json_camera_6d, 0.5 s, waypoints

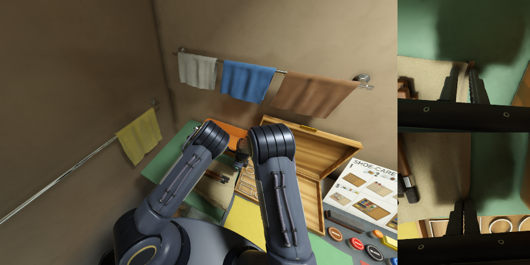R 221 222 793, -1 70 71, 45 -63 63, 2. L 26 154 865, 0 70 71, 42 -65 64, 16. Base. Head 15 45. Camera 735, 0 -70 -71
{"right": {"position": [0.221, 0.222, 0.793], "rotation": [-0.893, -0.327, 0.310, 0.450, -0.633, 0.630], "gripper": 0.002}, "left": {"position": [0.026, 0.154, 0.865], "rotation": [-0.907, -0.301, 0.294, 0.420, -0.646, 0.637], "gripper": 0.016}, "base": [0.000, 0.000, 0.000], "head": [0.260, 0.787]}

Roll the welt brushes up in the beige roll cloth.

{"right": {"position": [0.222, 0.221, 0.795], "rotation": [-0.893, -0.327, 0.310, 0.451, -0.633, 0.629], "gripper": 0.004}, "left": {"position": [0.026, 0.156, 0.867], "rotation": [-0.907, -0.302, 0.294, 0.421, -0.645, 0.637], "gripper": 0.007}, "base": [0.000, 0.000, 0.000], "head": [0.263, 0.786]}
